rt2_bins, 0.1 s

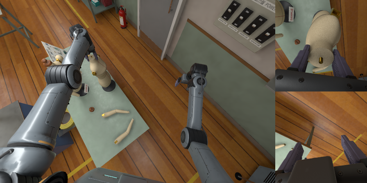R 596 -259 425, 0 0 -100, 0 -100 0, 94. L 660 442 489, -8 -3 -100, 38 -92 0, 53. Base. Camera 215 11 1137, 36 7 -93, 19 -98 0

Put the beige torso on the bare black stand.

0 128 128 128 128 128 128 0 128 128 128 128 128 128 79 128 128 128
